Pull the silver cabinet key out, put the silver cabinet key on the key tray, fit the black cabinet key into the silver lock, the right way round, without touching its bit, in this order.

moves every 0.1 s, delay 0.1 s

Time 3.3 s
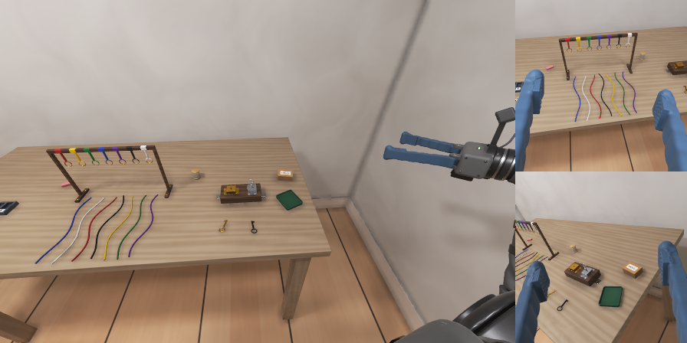C538 R584570367429517568570511570124e614623272 L345538273507538592598515487124e358591188

hold
R500500500510498490500
R500500500526494475500
R500500500540490461500
R500500500547488454500e508494491
R500500500550488451500e508494492
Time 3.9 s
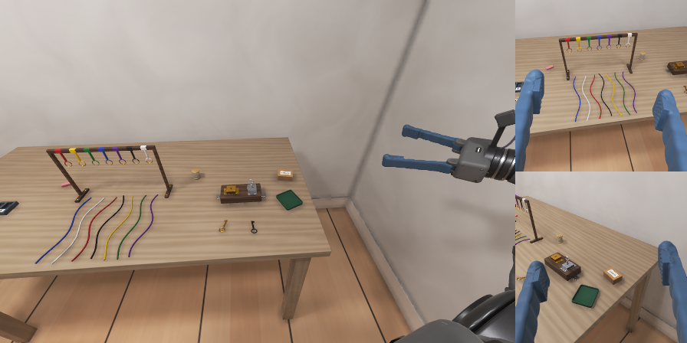C538 R584570368429517568563471572124e616622270 L345538273507538592598515487124e358591188

R500500500551488450500e507495492
R500500500552488450500e507494491
R500500500551488450460e507494492
R490502504542490454460e507494495
R473506509528494462460
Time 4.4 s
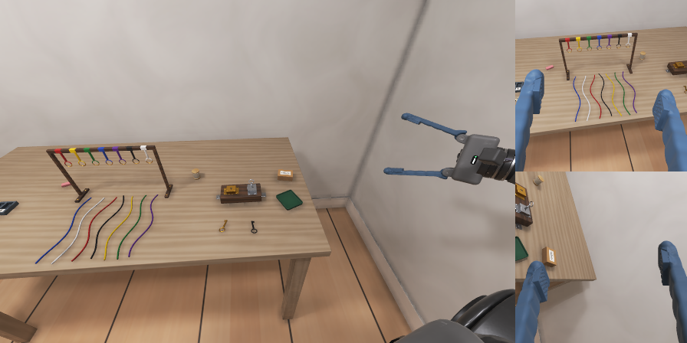C538 R584570368429517568507405531124e619620267 L345538273507538592598515487124e358591188

R458510514516498469500
R450513517509501473460
R447516517507502475460
R446517518506503476473
R446519518505502476500
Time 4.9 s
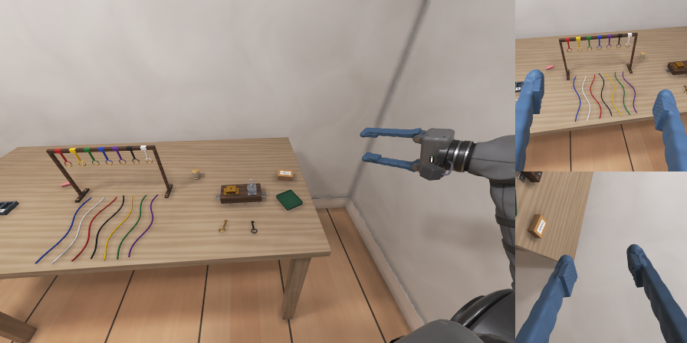C538 R567575373438531572465407510049e623614269 L345538273507538592598515487124e358591188

R446521517504501476500e517465533
R445523517503500476500
R445525517503500476500
R452524516502500478500
R462520512502500483500e512437541
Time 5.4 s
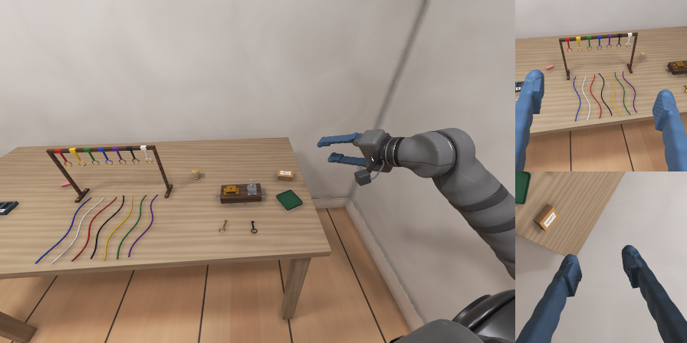C538 R545583381451546574436424505048e629599283 L345538273507538592598515487124e358591188

R472517509501500487500e507444534
R477515508500499489500
R480514508500499490500e494470530
R482514508500500490500e486491530
R482514507500500490500
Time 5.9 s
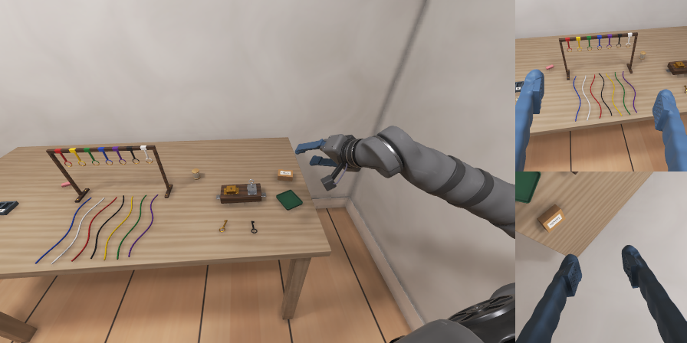C538 R532591385461554575422438503048e630578300 L345538273507538592598515487124e358591188

R480514507500499491500
R478513507500498491500
R477513506500498491500e478500530
R477512506500498491500e484477530
R480512506499499491500e489460528
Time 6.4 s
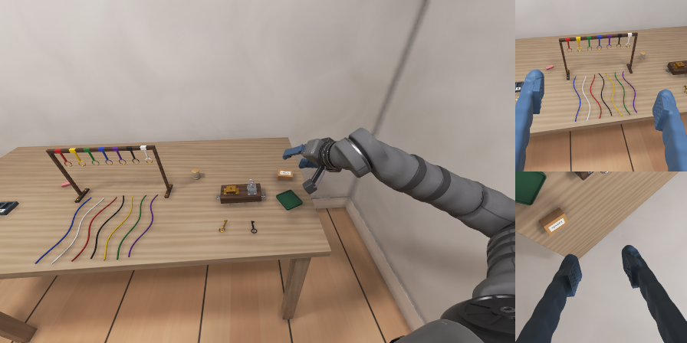C538 R524596387466558574415448502048e622583309 L345538273507538592598515487124e358591188

R484512506499499492500e490455525
R486513505499499492500e489455523
R486513505499499493500e487457522
R485513505499499493500e484460521
R484514506499498492500e478462523
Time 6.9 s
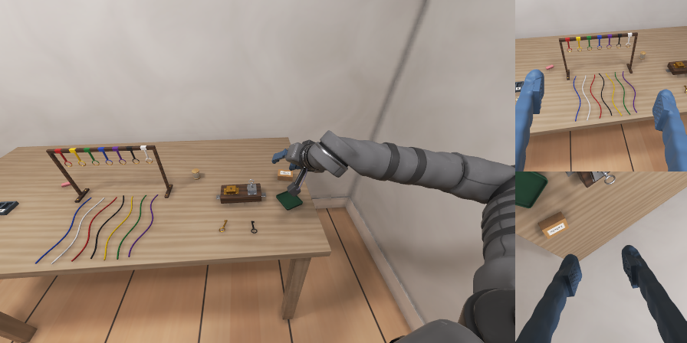C538 R516601389472562573409458501048e616564322 L345538273507538592598515487124e358591188

R475522509498497487500e462462533
R463531513497496482500e443467543
R455539516496496478500e427476548
R452543516496495477500
R451545515496495477500
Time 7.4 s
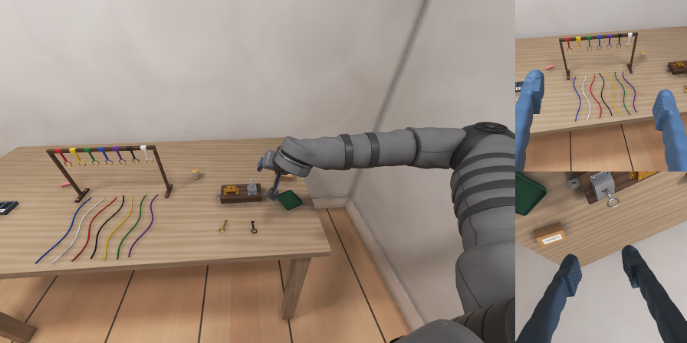C538 R502614395484570570402480497048e594552338 L345538273507538592598515487124e358591188

R453544514496495479500e418497530
R465532510497496485500e438497519
hold
hold
hold
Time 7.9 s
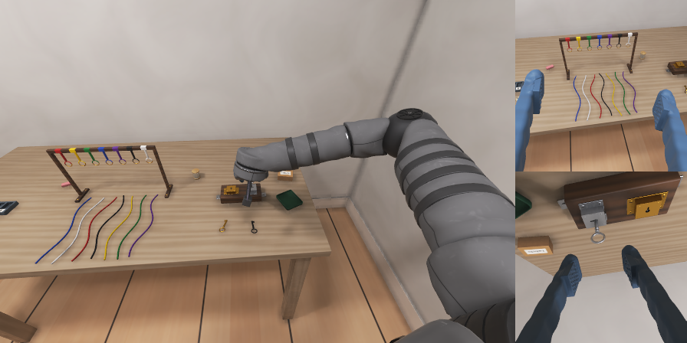C538 R490625398495574567400500493048e572551345 L346538273507538592598515487124e358591188

hold
R499500500500500500500
R500500500
R500505503500500500490
R501513509
R501520515
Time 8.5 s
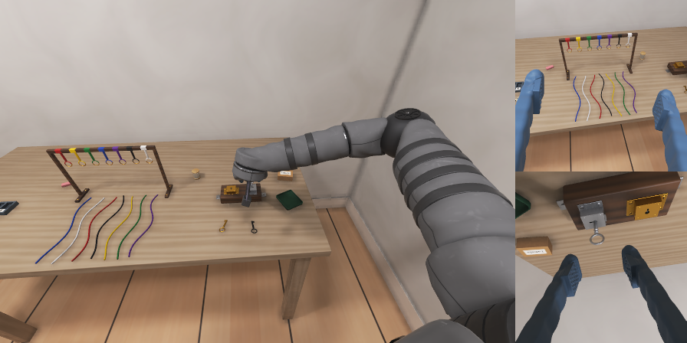C538 R490627399495574567400500493045e571552346 L345538273507538592598515487124e358591188

R501525519500499500500
R501526520
R502527520
R501526520500499500500
R501527519
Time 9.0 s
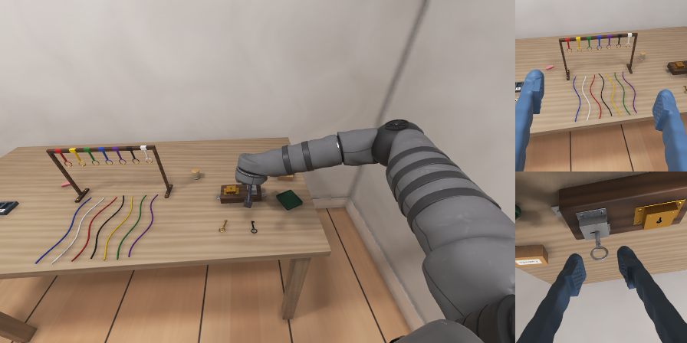C538 R490637407495574567400500492038e569559346 L345538273507538592598515487124e358591188

R501522516
R501514510
hold
hold
hold
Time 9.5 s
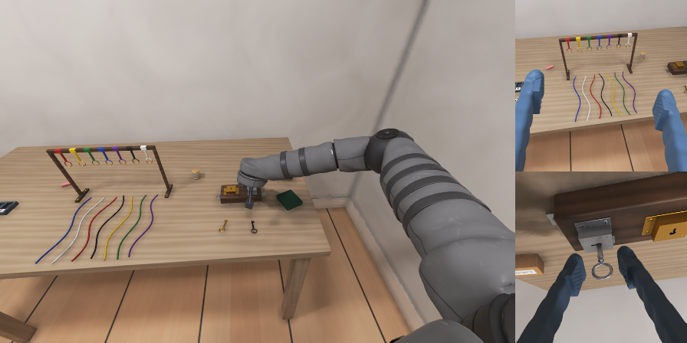C538 R490643411494574567400500491038e568563346 L345538273507538592598515487124e358591188

R500502502500499500500
R500503504500499500475
hold
R499502502
hold
hold
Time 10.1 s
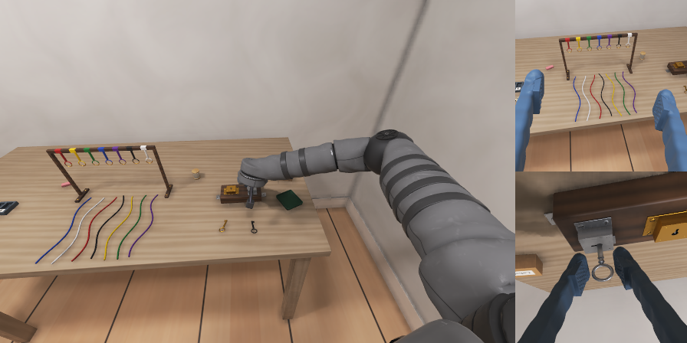C538 R490643412494574566400500491018e568563346 L345538273507538592598515487124e358591188

hold
hold
R500500500500500500497
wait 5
R500496500
R500491500
R500485500
R500480500
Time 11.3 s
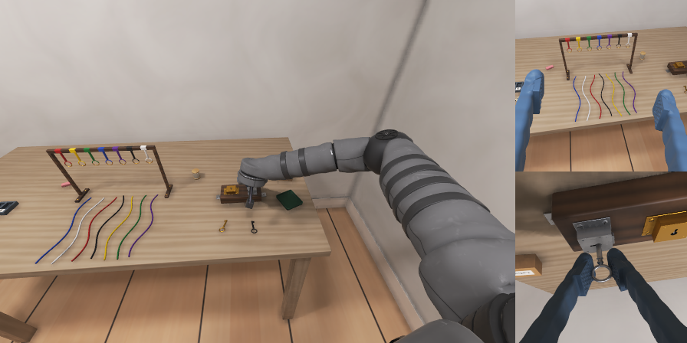C538 R490643412494575566400500491016e568563346 L345538273507538592598515487124e358591188

R500475500
R501473500
R500478500
hold
hold
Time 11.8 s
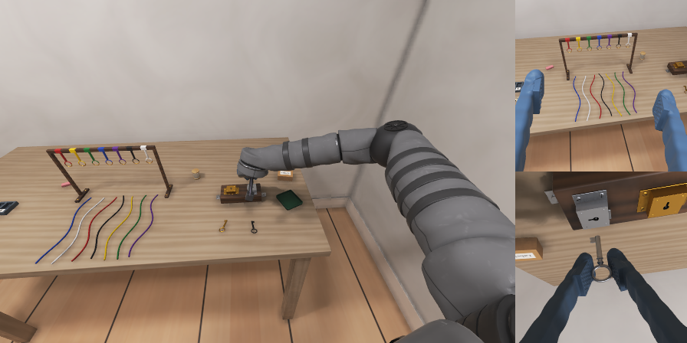C538 R490633412494574567400500490016e570557346 L345538273507538592598515487124e358591188

hold
hold
R503501499497499507500
R505501498494499515500
R508501497492499521500
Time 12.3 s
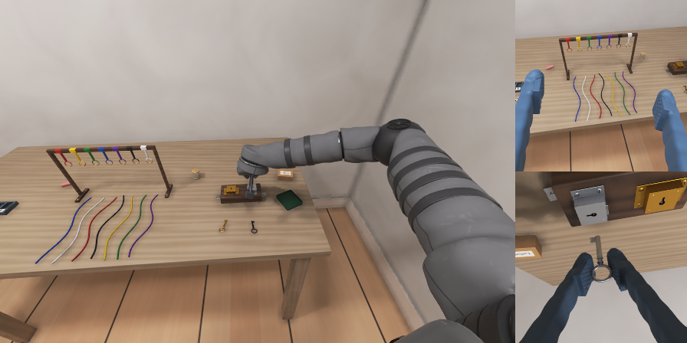C538 R490633412491575565401497490016e571557346 L345538273507538592598515487124e358591188

R508500497492498523500
R507501496492498524500
R508501497492498524500
R508500496491498525500
R509500496491498525500
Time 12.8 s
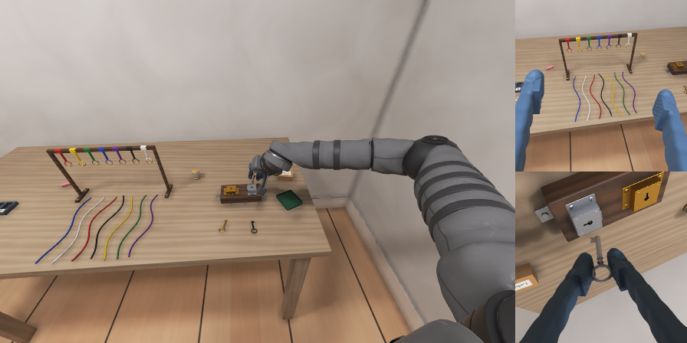C538 R493633411466576556407465491016e587564340 L345538273507538592598515487124e358591188

R509500496492499525500
R509500497493500525500
R509500497494500525500
R510499497495501526500
R509499498496502522500
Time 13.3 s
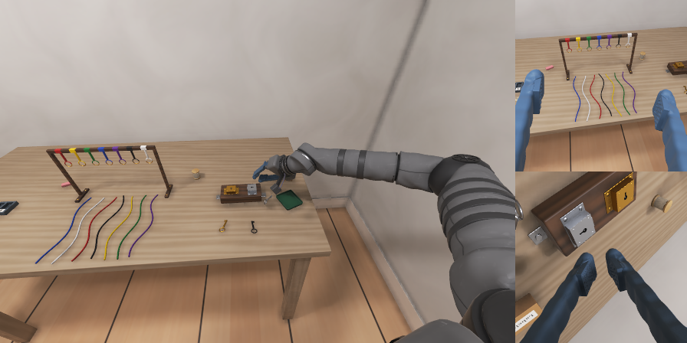C538 R496633409441565547424435496013e601570333 L345538273507538592598515487124e358591188

hold
R502499500499501507500
R501500500500500503500
hold
hold
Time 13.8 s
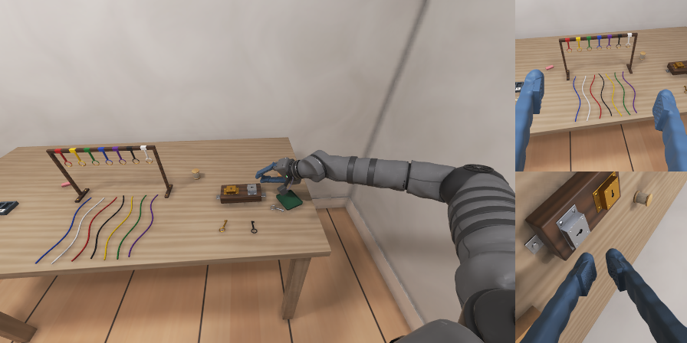C538 R499633409432556547436423499013e606573328 L345538273507538592598515487124e358591188

hold
hold
hold
hold
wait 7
R501496496499501508531
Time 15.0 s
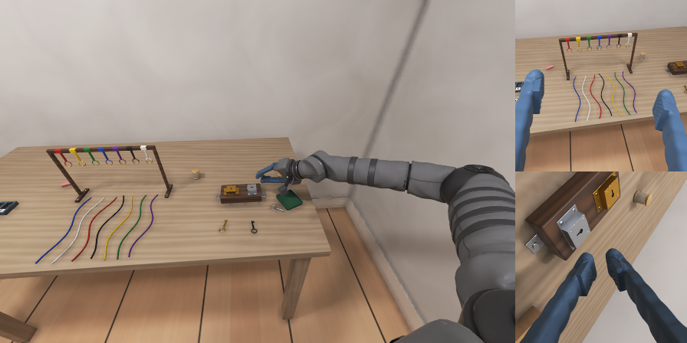C538 R499633409432556547436423499013e606573328 L345538273507538592598515487124e358591188

R502491492498502516500
R503490489497502522500e517518481
R503490489497502524500e516532476
R504492491496502524500e513547471
R505493492495502523500e508555468
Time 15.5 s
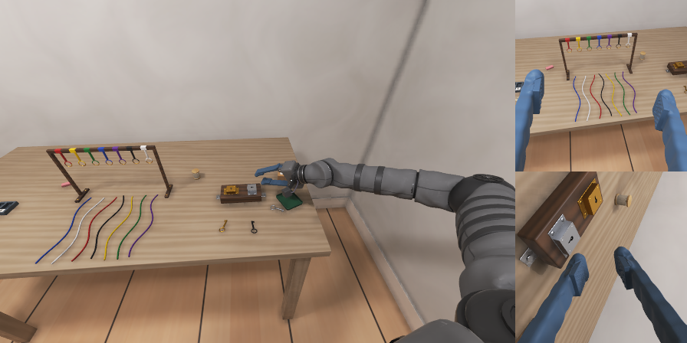C538 R499630406423543546452412502043e610578324 L345538273507538592598515487124e358591188

R506494492492503523500e503558466
R505495492490503523500e498557466
R506497492487504522500e495552468
R505498493486505521500e493545471
R505500494485506520500e493537474
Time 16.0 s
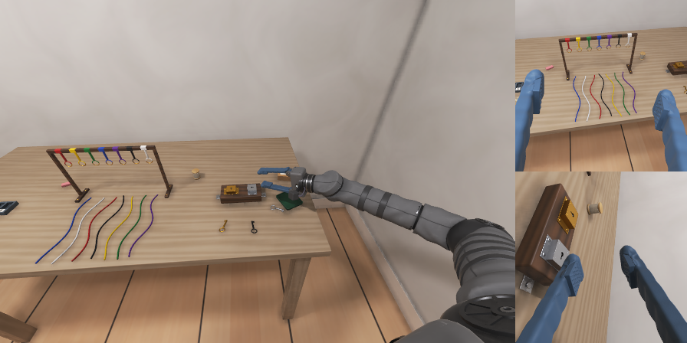C538 R501628402414522545484403517044e611602309 L345538273507538592598515487124e358591188

R504500495484507519500e494529478
R503501495483508518500e496522481
R503501495483509517500e498517484
R502501495483509517500e499514485
R503502495483510516500e500512485
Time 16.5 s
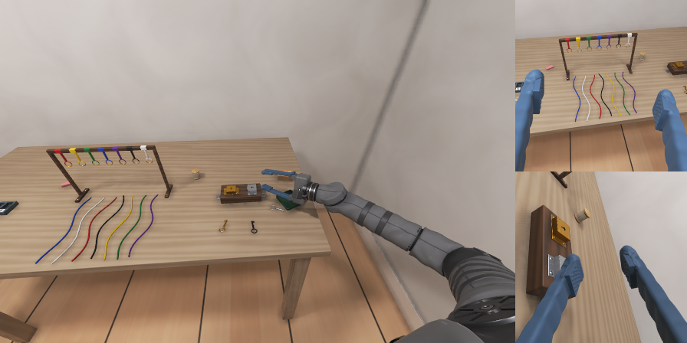C538 R502628400414512550509408537044e610610303 L345538273507538592598515487124e358591188

R503502495483510516500
R503503495483511516500
R504503495483512515500
R504504495483512515500
R504504495483513514500
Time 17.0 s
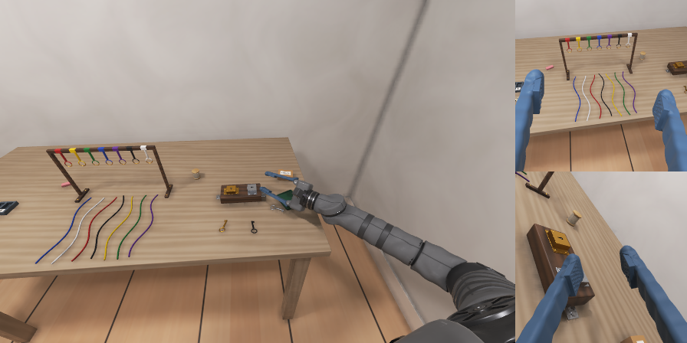C538 R503629398420507560534424555044e611614297 L345538273507538592598515487124e358591188

R504505495483513514500
R504505495483513514500
R504506495483513513500
R504506495483514513500
R504507494483514512500
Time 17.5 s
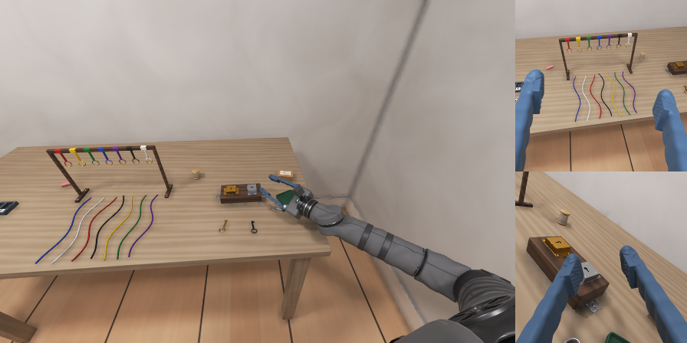C538 R505631396431509572560450563044e612615294 L345538273507538592598515487124e358591188

R504508494482514512500
R505508494482514511500e497506496
R505509494481514510500
R504510493481514510500
R504510493481514509500
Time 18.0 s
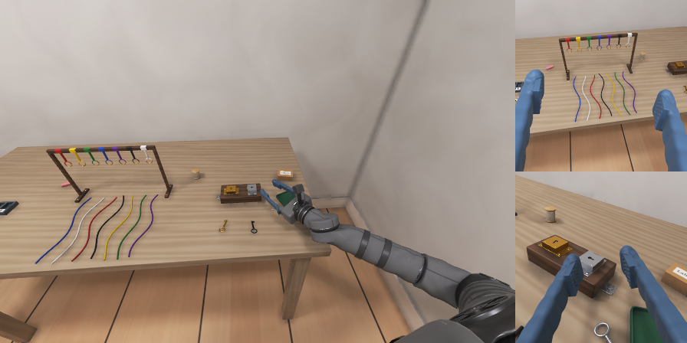C538 R507634394443517581576474559044e612616293 L345538273507538592598515487124e358591188

R504511492480514508500
R505511492480514507500
R505512492480514506500
R505513491480515504500
R505514491480515501500
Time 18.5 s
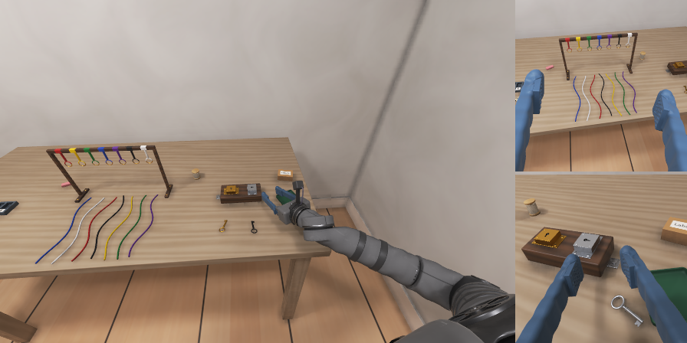C538 R509638391457534584588498547044e609619293 L345538273507538592598515487124e358591188

R506515490480515499500
R506515490480515496500
R506516489480516495500
R506516489481517494500
R507518488483518494500
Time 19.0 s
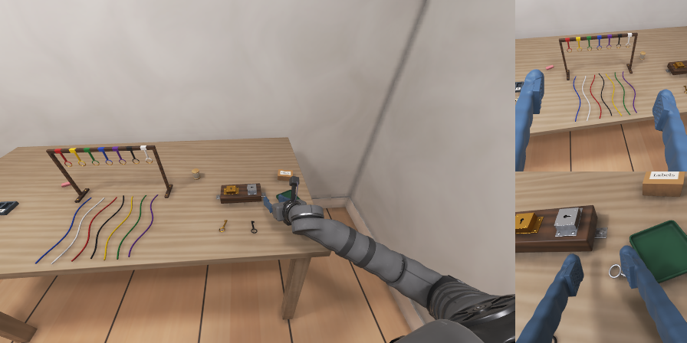C538 R511644387474557578596507526044e599625296 L345538273507538592598515487124e358591188

R508519488486520494500
R509520488489523494500e446528492
R509519488492524494500e445528488
R506515490495519495500
R504509493
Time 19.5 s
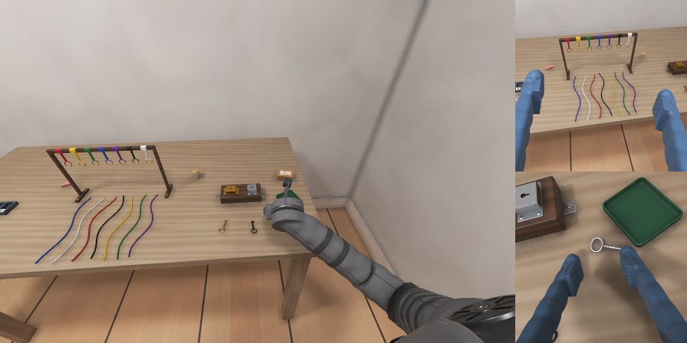C538 R514651382499572570600503498044e581635295 L345538273507538592598515487124e358591188

hold
hold
R501501500500501500500
hold
R499500505500501500465
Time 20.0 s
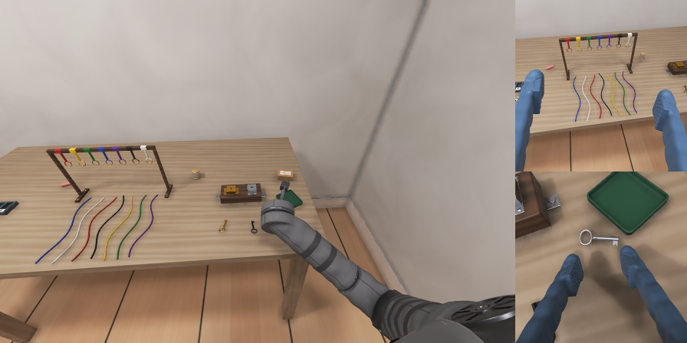C538 R515654381508573568599500488044e574638293 L345538273507538592598515487124e358591188

R497499516498502500500
R495499528497503501500
R494499535496503501500
R494498538496503501500
R493498538496503501500
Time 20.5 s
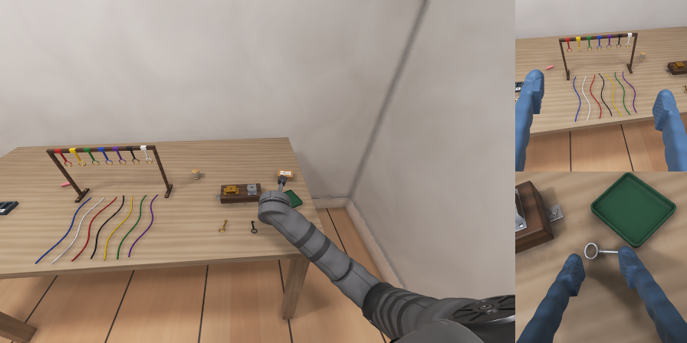C538 R514654388510575565599500485030e569636298 L345538273507538592598515487124e358591188

R493500535496503501500
R495507527497503501500
R497513518498502501500
R498516510
R499513503
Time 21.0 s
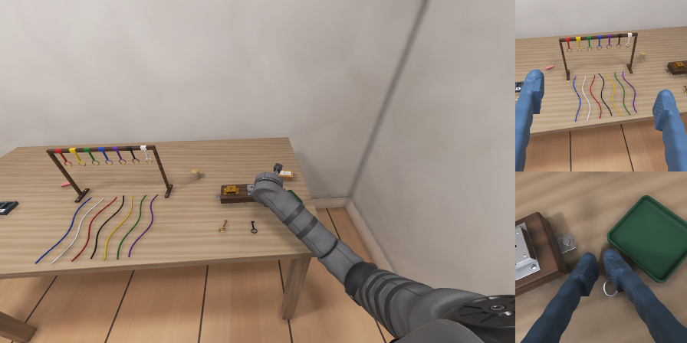C538 R512656401512579560598500480008e562631308 L345538273507538592598515487124e358591188

R498509497
R495504492
R493501488
R491501485
R492501483
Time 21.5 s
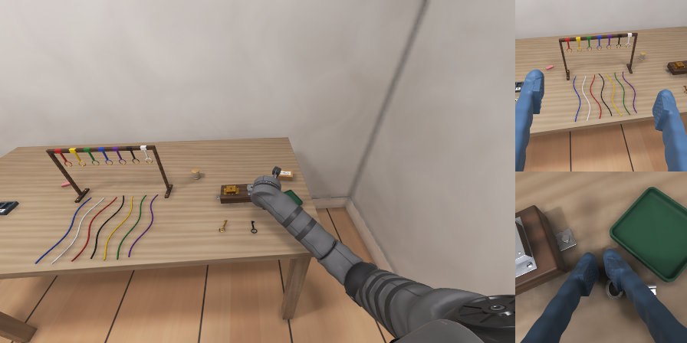C538 R511658400512579561598500480008e562632307 L345538273507538592598515487124e358591188

R494501482
R497501482
R500501482
R502501482
R505501482
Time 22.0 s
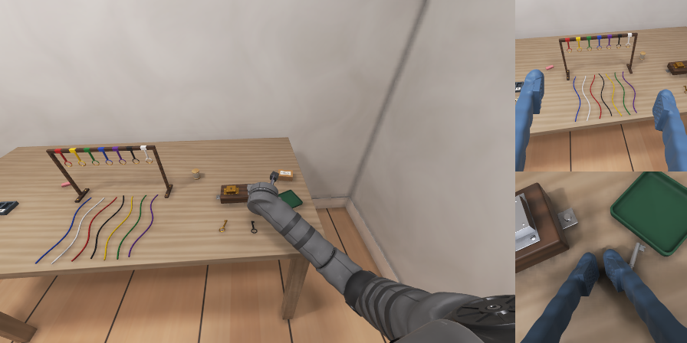C538 R509658393512578561598500481007e562635303 L345538273507538592598515487124e358591188

R507501483
R508498485
R505491492
R502487498
R499488502
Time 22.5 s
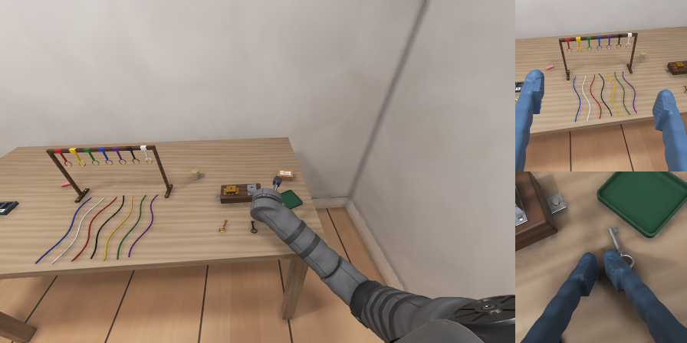C538 R511657387512579561598500481008e563637299 L345538273507538592598515487124e358591188

hold
hold
R500499500
hold
hold
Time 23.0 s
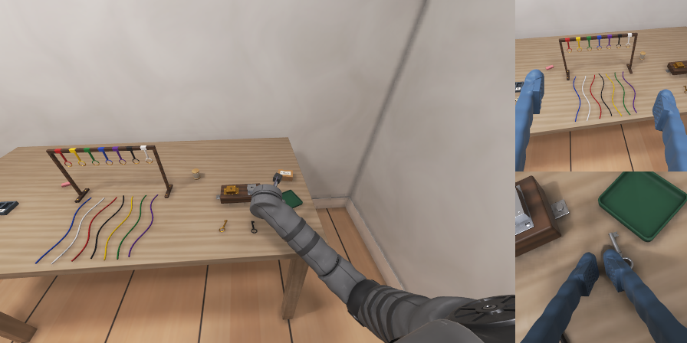C538 R511655387512579561598500480008e562637299 L345538273507538592598515487124e358591188

hold
hold
hold
hold
hold
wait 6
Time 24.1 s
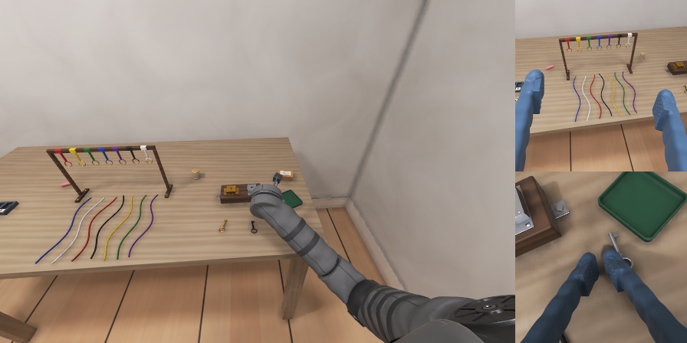C538 R511655387512579561598500480008e562637299 L345538273507538592598515487124e358591188

R507501507498492500500
R514502513496485500500
R518504517495481500500
R516507515495482501500
R511510510497487501500
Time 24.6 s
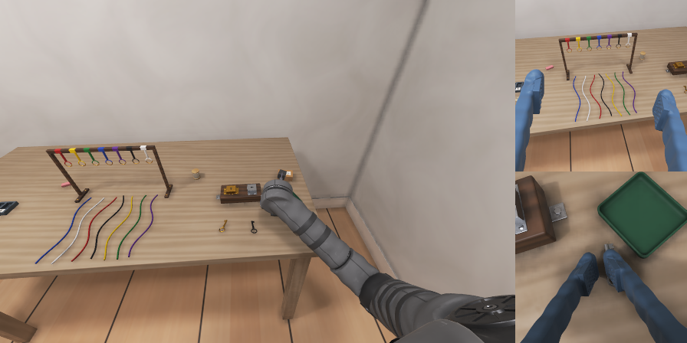C538 R515656391502581558600499497008e573633303 L345538273507538592598515487124e358591188

R506511505
R502509502
hold
hold
hold
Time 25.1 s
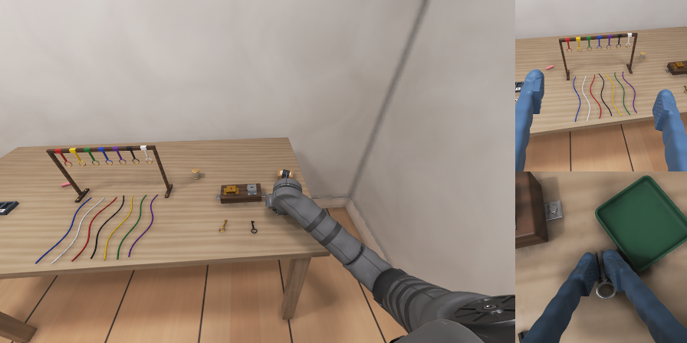C538 R516659393498582557600500504007e578631303 L345538273507538592598515487124e358591188

hold
R501502493500499500500e502503493
R501501485500497500500e506505489
R502501474500496500500
R503501467500496500500
R503501464
R503501463
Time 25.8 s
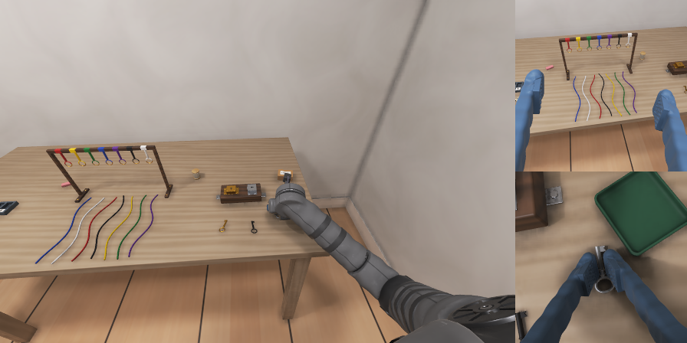C538 R517658385495582558600500508008e582633297 L345538273507538592598515487124e358591188

R503501462
R503501463
R503501463
R503501462e505508476
R502501463e504508475
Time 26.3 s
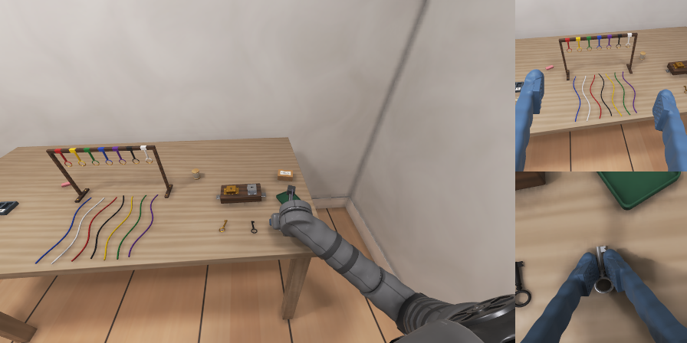C538 R518659370495581558600500508007e587635288 L345538273507538592598515487124e358591188

R502501463
R502501462
R503501463
R503501463
R503501465
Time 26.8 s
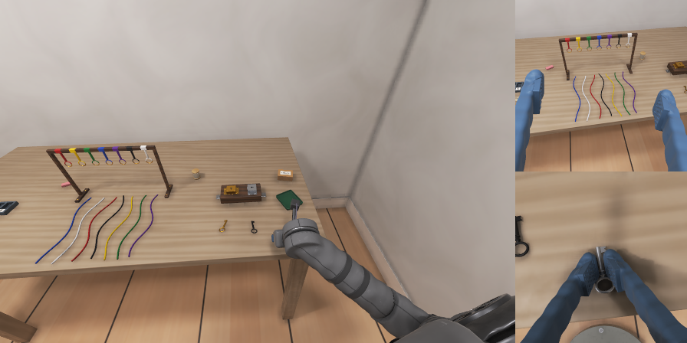C538 R520659355495581558600500508007e590637278 L345538273507538592598515487124e358591188

R502501474
hold
hold
hold
R500501499
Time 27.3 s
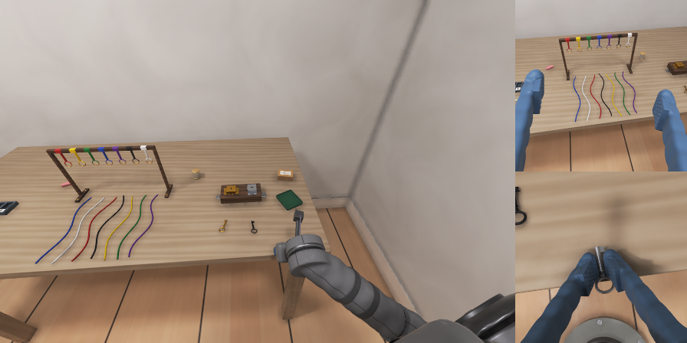C538 R520659348495582558600500508007e592638274 L345538273507538592598515487124e358591188

hold
hold
hold
hold
hold
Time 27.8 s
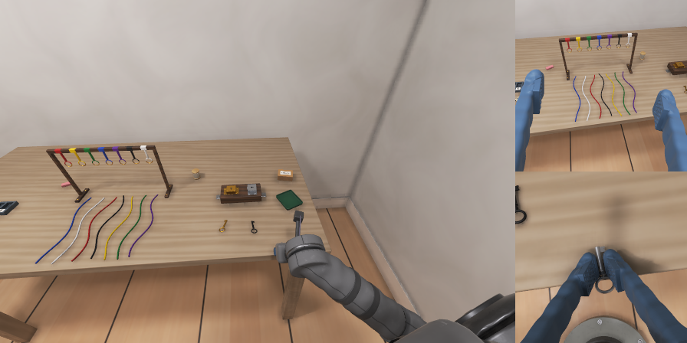C538 R520659347495582557600500508007e591638274 L345538273507538592598515487124e358591188

hold
R500501498
R500501496500500500514
R500501496
R500501497
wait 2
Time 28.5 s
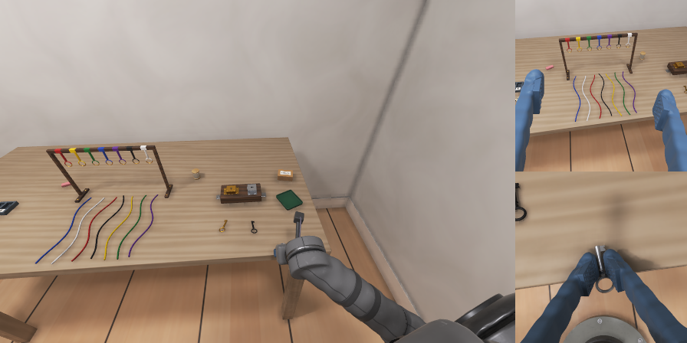C538 R520659346495582557600500508008e592638273 L345538273507538592598515487124e358591188

hold
R502501501500500499510
R502497501500501501500
R502492503502502503500
R500489505505505508500
